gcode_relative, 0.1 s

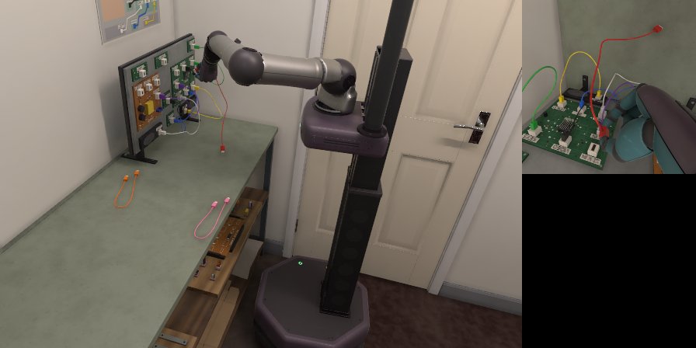R 595 -224 1174, 72 -65 -22, -26 4 -96, 4, tips 10 33 124, 17 59 126, 6 45 63, -10 43 56, -22 42 51. Base. Camera 120 1258 1667, 11 -84 -53, -98 -17 7

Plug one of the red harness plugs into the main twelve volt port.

G91 G1 X10.1 Y-5.0 Z-8.1 A-0.8 B-2.2 C-2.4 S0.0
